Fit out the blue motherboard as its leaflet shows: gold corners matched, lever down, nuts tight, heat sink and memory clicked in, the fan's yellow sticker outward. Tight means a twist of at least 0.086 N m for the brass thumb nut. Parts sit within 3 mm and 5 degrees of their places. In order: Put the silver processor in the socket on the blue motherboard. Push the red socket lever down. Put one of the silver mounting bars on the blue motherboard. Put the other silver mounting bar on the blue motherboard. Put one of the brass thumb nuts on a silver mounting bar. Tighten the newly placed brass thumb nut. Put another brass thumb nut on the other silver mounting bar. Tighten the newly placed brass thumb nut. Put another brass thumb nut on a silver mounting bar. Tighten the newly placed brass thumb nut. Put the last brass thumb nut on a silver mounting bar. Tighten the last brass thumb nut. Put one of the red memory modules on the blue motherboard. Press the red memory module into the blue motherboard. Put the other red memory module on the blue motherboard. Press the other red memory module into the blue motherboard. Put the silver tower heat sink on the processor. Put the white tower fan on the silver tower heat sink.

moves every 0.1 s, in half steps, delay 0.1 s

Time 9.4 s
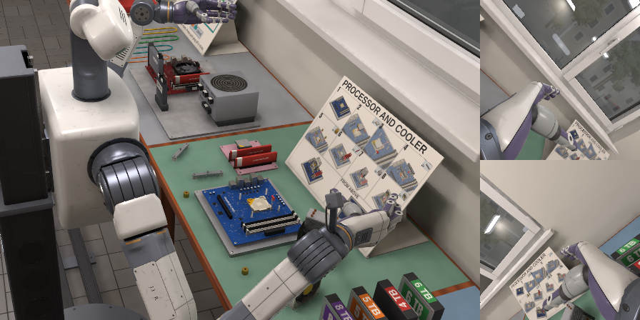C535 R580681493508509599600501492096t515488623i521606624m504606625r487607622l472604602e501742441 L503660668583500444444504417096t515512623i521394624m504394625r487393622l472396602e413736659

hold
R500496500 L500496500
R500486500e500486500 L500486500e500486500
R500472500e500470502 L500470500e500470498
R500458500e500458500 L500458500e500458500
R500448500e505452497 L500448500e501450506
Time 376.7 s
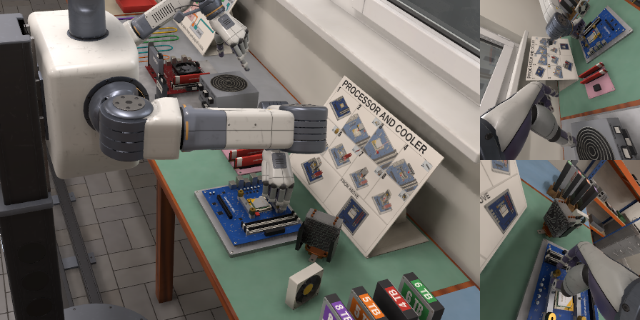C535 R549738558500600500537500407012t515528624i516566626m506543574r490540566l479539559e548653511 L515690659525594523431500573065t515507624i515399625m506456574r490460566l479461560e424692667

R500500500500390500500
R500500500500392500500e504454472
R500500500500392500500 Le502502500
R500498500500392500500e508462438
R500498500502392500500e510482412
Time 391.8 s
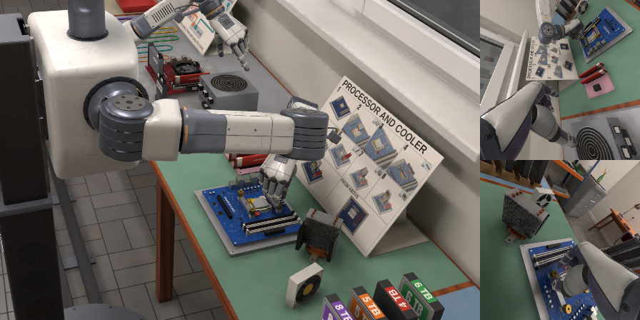C535 R549737558500600500458500409013t515527624i515566626m506544574r490540566l479539559e547657510 L515690659525594523431500573065t515507624i515399625m506456574r490460566l479461560e424692667

R500518498500488500500
hold
hold
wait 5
Rt500504500i500494500
R501498502
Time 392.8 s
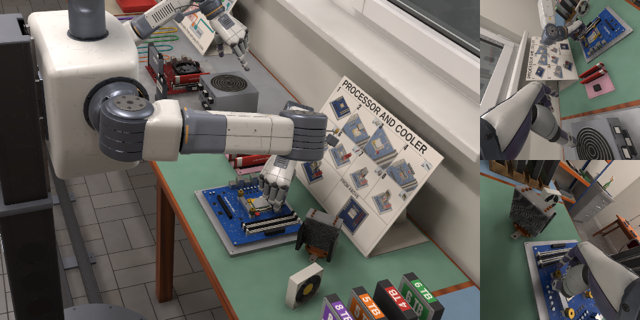C535 R549739558500600500463500407011t515528624i515565626m506543574r490540566l479539559e547658511 L515690659525594523431500573065t515507624i515399625m506456574r490460566l479461560e424692667

Rt500504500i501494500
Rt500503500i501494500
Rt500503501i500499500
Rt500503500i500499499
Rt499500500i500497499
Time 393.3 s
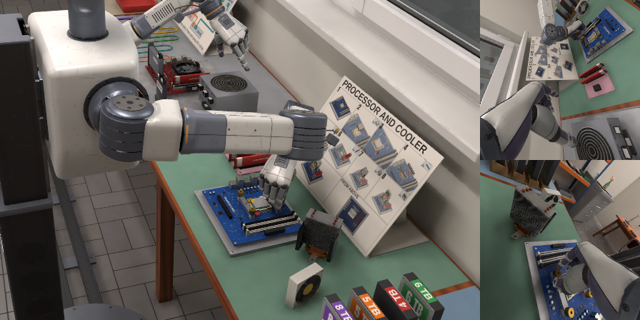C535 R549738558500600500463500407004t515533625i515560626m506544574r490540566l479539559e547658511 L515690659525594523431500573065t515507624i515399625m506456574r490460566l479461560e424692667

Rt500504499i501490498m500500499r500500499
Rt500505498i502489497m500500497r500500497l500500497
Rt501506498
Rt501507498i502490497m500500497r500500497
Rm500500497r500500497l501501498
R500500502500502500500t500509497i501488496m500500497l501501498
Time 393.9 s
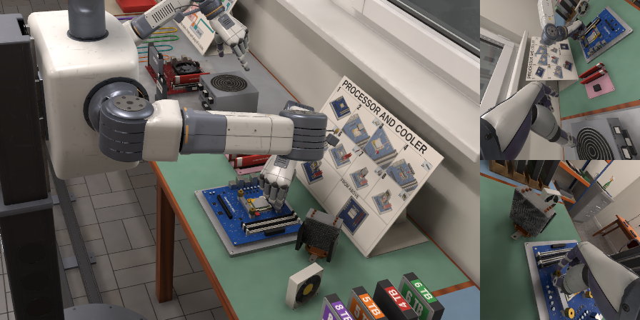C535 R549739558500600500463500407003t516533624i516558626m506544571r490540563l479539556e547658511 L515690659525594523431500573065t515507624i515399625m506456574r490460566l479461560e424692667

R500500502500516500500t501516495i503481493m500500497r500500497l500501498
R500500502500530500500t502521492i504475489m500500497r500500497l500500498
R500500502500538498500t502521492m500500497l500500498
R500500502502540499500t502521492m500500497r500501498l500501498
R500500502502540500500t503521492m500500497l500501498
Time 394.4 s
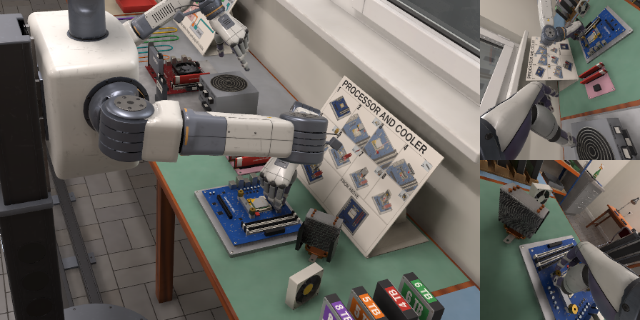C535 R549739558501600499444500417001t515535624i518557626m507544566r491540559l479540553e548660508 L515690659525594523431500573065t515507624i515399625m506456574r490460566l479461560e424692667

R500500502500538500500t504521492m500501498r499501498
R500500502500524500500
R500500502
Rt506521492m500501499r500502499l500501499
hold
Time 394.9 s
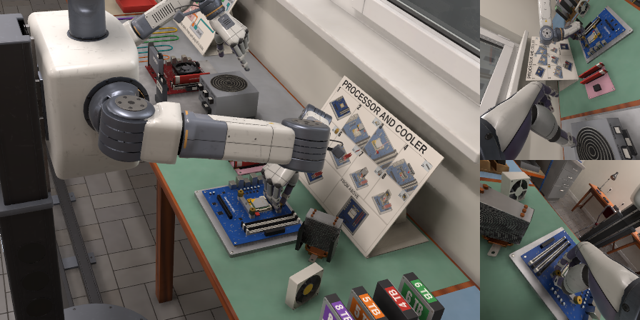C535 R549739558500600500427500432002t513535624i519557626m507545563r490542556l478542551e548661506 L515690659525594523431500573065t515507624i515399625m506456574r490460566l479461560e424692667

R500500502500502500500
R500500502500516500500t507521492
R500500502500530500500
R500500502502538500500
R500500502502540500500t508522492
R500500502500540500500
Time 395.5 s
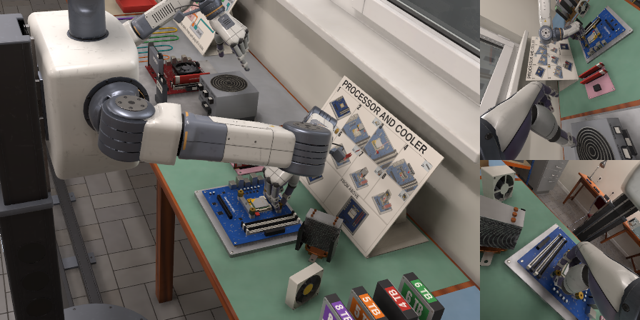C535 R549739558500600500414500449001t512535624i519557626m506546563r490543556l478542551e548662502 L515690659525594523431500573065t515507624i515399625m506456574r490460566l479461560e424692667

R500500502500536500500t511522492
R500500502500524500500
Rt513522492
hold
Rt515522491i501478490
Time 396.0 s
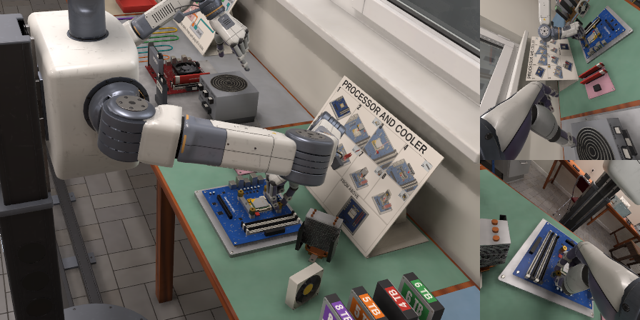C535 R549739558500600499405500468001t511535624i519556626m506546563r490543556l478542551e549663499 L515690659525594523431500573065t515507624i515399625m506456574r490460566l479461560e424692667

Rt511517494i500481492
Rt504506499i500494498
Rt500499500i501501500
Rt500498500i502503500
Rt501496500i501505500
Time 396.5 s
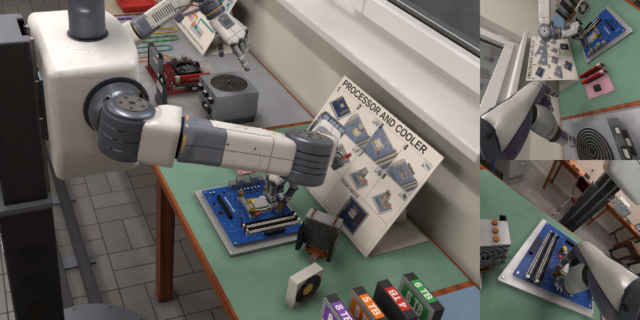C535 R549739558500600499405500468004t510533624i518558626m507546563r490543556l478542551e549663499 L515690659525594523431500573065t515507624i515399625m506456574r490460566l479461560e424692667

Rt503490500i500511499m500499505r500498504l500498503
Rt503493500i498512499m500498507r500499504l500499503
Rt503496500i497507499m500498507r500498507l501498506
Ri497501500m500500506l500499503
Rm500500505r500500504l501498503
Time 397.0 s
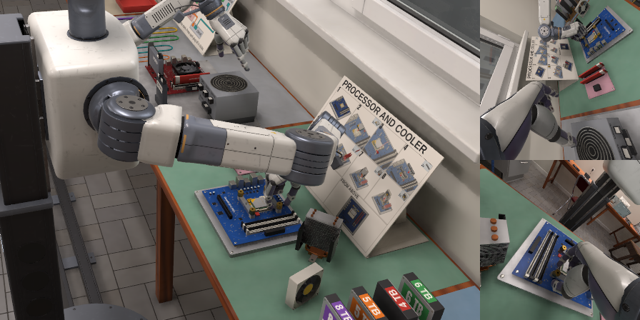C535 R549739558500600500405500468017t514525624i516570625m507543570r490541562l478540555e549663499 L515690659525594523431500573065t515507624i515399625m506456574r490460566l479461560e424692667

R500498500t501500500r500500502l501499503
R500488500r500500502e502486499
R500474500
R500466500r500500501l500500501
R500462500
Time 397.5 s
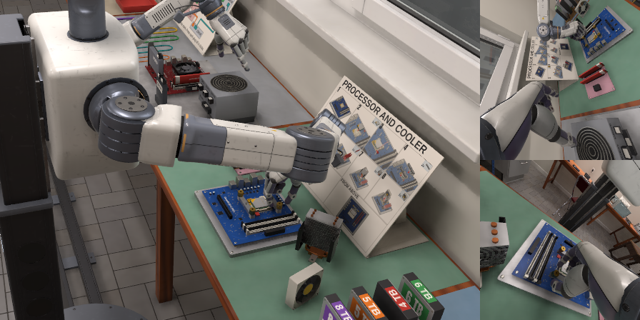C535 R549734558500600500405500468016t515525624i515569625m507543574r490540566l479539559e549660498 L515690659525594523431500573065t515507624i515399625m506456574r490460566l479461560e425693667

R500476500
hold
hold
hold
hold
hold
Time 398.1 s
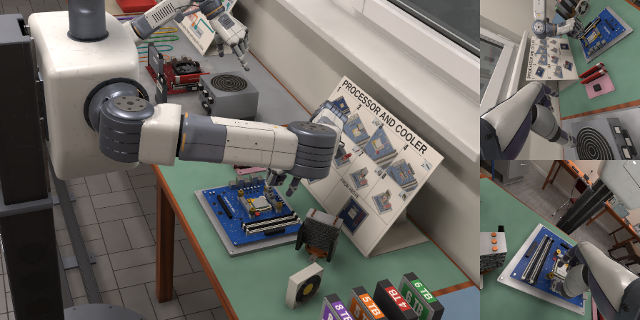C535 R549731558500600500405500468016t515525624i515569625m507543574r490541566l479539559e549658498 L515690659525594523431500573065t515507624i515399625m506456574r490460566l479461560e425693667

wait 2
Lt500501500i502498500m499499510r500500503l500500501
Lt500503499i504496499m498487533r499498526l501502514
Lt500504499i505496499m498457547r497472551l499490538
Lt500504499i504496499m499443538r497440550l494459546
Lm500451517r499442528l490438528
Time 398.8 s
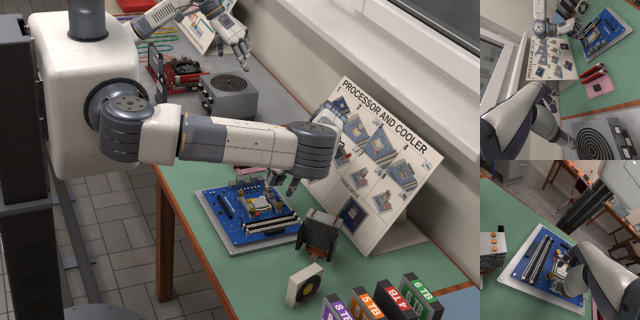C535 R549731558500600499405500468016t515525624i515569625m507543574r490541566l479539559e549658498 L515690659525594523431500573094t515512623i521396625m504409626r487420623l475438607e425693667

Lm500480502r500460505l493449506
Lm500491499r500484498l499474495
Lr500492498l502491496
R501486494502502500500 L502504490500502500500t500488501i500512501m500511500r500509499l502509504
R503462488504504501500 L506514473502506499500m500512500
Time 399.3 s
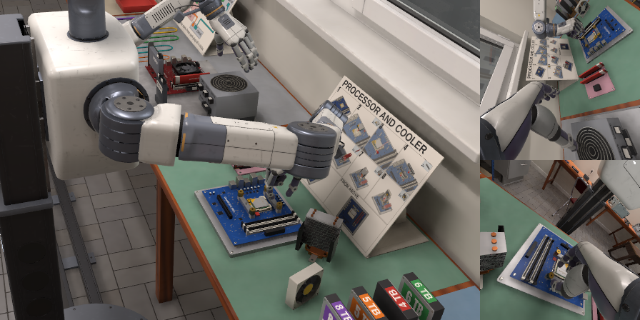C535 R549730558500600500405500468016t515525624i515569625m507543574r490541566l479539559e550658497 L515691659525594523432500573096t515510624i521398625m504397625r487396622l472401605e425693667

R505440468508510502500 L510522459503508497500t500485501i500513500m500512500r500512500l500510504
R511428445514518503500 L511524451503510497500t500487500i500511500m500512500r500512500l500510501
R516428424518526504500 L511524451503510497500t500487500i500512500m500512500r500512500l500513500
R516436413519530505500 L511526451503510497500t500488500i500512500m500512500r500512500l500511500
R515448411521530505500 L511528451503510497500t500489500i500512500m500512500r500512500l500511500
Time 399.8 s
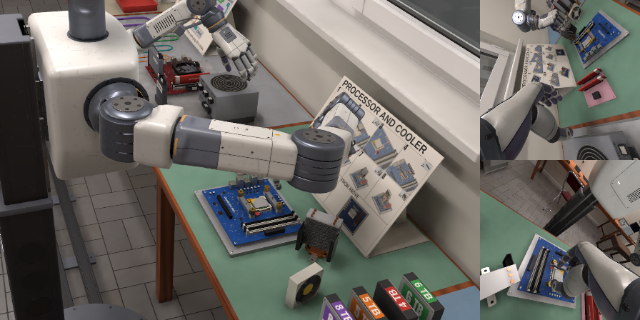C535 R552712541499599515401501489016t515525624i515569625m507543574r490541566l479539559e548650471 L519698646530592524439500579051t515486624i521421625m504420626r488419622l473423609e426698663

R516456413522530503500 L511528453503508495500t500490500i500512500m500512500r500512500l500510500
R517460411522530501500 L511530453503510495500t500491500i500512500m500512500r500512500l500505500
R515464411523530499500 L511530453503510497500t500491500i500505500m500506500r500505500l500504500
R515468411523530499500 L511530455503510497500t500497500i500505500m500505500r500505500
R515472411521532499500 L511532455501508496500t500496500i500502500r500503500
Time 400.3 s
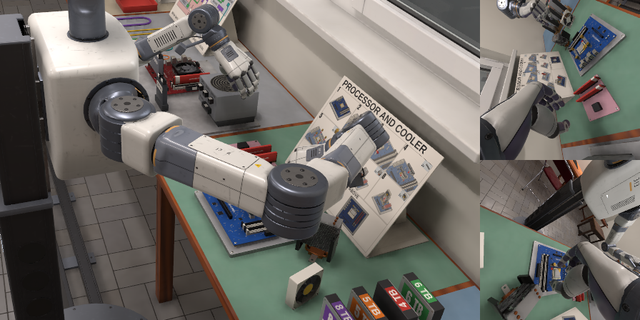C535 R556703521505594533401501513016t515525624i515569625m507543574r490541566l479539559e534649440 L521705635535591523445500584027t515475624i521433626m504433626r488431622l472431609e427703659

R515472411521532497500 L511532455501508496500t500498500r500503500
R514474413522530495500 L511532455503510497500t500493498i500504499m500502499e508526475
R514476413520530492500 L510534457503510497500t500498500i500501500m500500499
R512478413520530492500 L510536457501508496500
R512478414521530490500 L509536461501508496500m500499501
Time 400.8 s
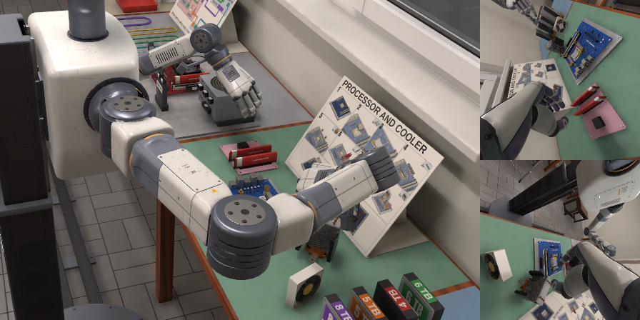C535 R561695496523585548410500543016t515525624i515569625m507543574r490541566l479539559e512649419 L525714622540589522452500588021t515471624i521436625m504435625r488434622l472432609e428709654

R514480413521530490500 L509538461503508497500i500499500m500500501
R512484423516526492500 L509540463503508497500
R510488439512522491500 L511542463501508496500
R507492461508514494500 L509544469501506496500
L506548473500506498500
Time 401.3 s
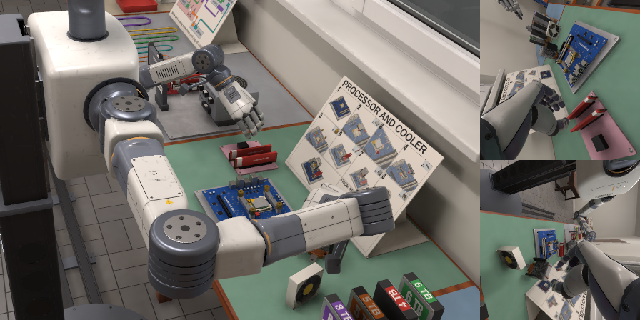C535 R564691480539576552420500560016t515525624i515569625m507543574r490541566l479539559e494649410 L527725613544587520458500591022t515471624i521435625m504435626r488434622l472432609e428714648

R501500496500502500500 L505548479500506498500
L504548484500504498500
L502538490
hold
L500504500
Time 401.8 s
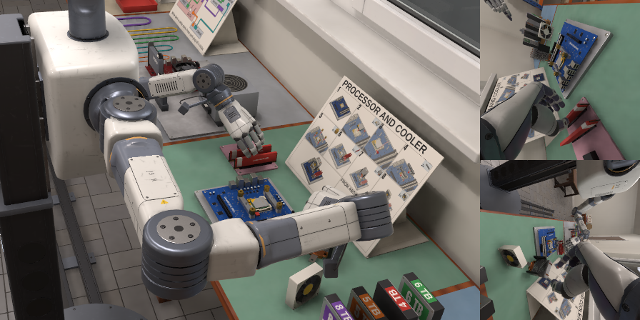C535 R564691480539576551420500560016t515525624i515569625m507543574r490541566l479539559e494649410 L528734610546587520461500592022t515471624i521435625m504435626r488434622l472432609e426717645

hold
hold
L500500500
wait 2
L500516500
L498530501e486510489
L498534501
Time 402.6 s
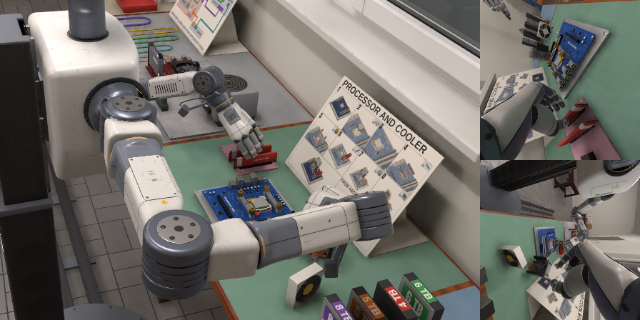C535 R564691480539577551420500560016t515525624i515569625m507543574r490541566l479539559e494649410 L528737610545587520461500592022t515471624i521435625m504435626r488434622l472432609e424717644

L500526500
L500516500
L500506500
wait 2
Lt500495500i500505500m500506500r500505500l500505500
hold
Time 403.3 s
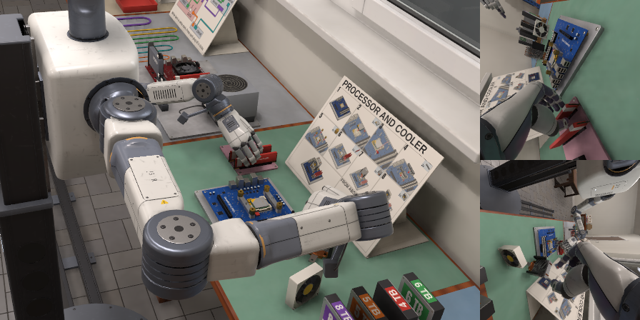C535 R564691480539577551420500560016t515525624i515569625m507543574r490541566l479539559e494649410 L528741610546587520461500592021t515471624i521435625m504435626r488434622l472432609e423718643

Lt500495500i500505500m500506500r500505500l500505500
Lt500495500i500505500m500506500r500505500l500505500
Lt500495500i500505500m500506500r500505500l500505500
Lt500495500i500505500m500506500r500505500l500505500
Lt500499500i500506500m500501499r500505500l500506500
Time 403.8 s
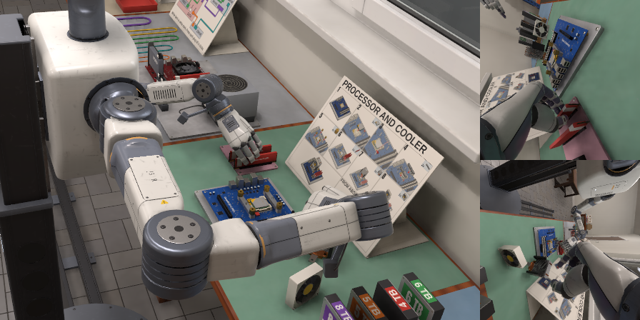C535 R564691480539577551420500560016t515525624i515569625m507543574r490541566l479539559e494649410 L528741610546587520461500592005t515464625i521443626m504445626r488443622l472441609e423718643

Li500506500r500505500l500506500
Lt500493498i500502499m500503499r500507500l501506500
Lt501488496i500503498m500504499
Lt501485495i499505497m500505499
Li499504497m500504498
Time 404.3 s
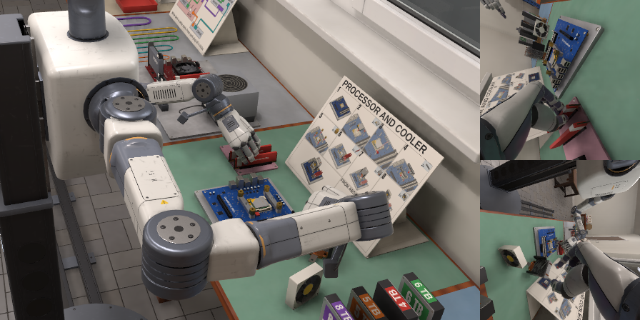C535 R564691480539577551420500560016t515525624i515569625m507543574r490541566l479539559e494649410 L528741610546587520461500592002t515464625i521447626m504446626r488451622l473449609e423718643

hold
hold
Lt502487496i500506497
hold
hold
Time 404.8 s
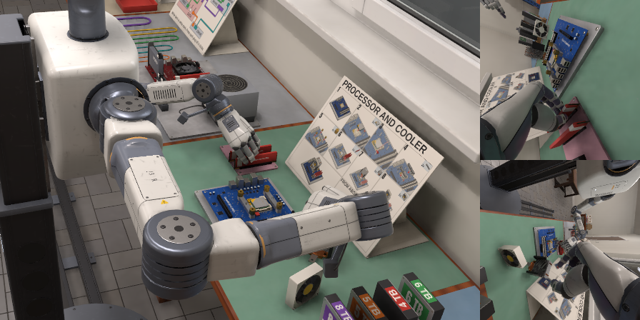C535 R564691480539577551420500560016t515525624i515569625m507543574r490541566l479539559e494649410 L528741610546587520461500592002t515463624i521445625m504446626r488452622l473449609e423718643

L500490500
L500482500
L500474500
L500474500
L500482500
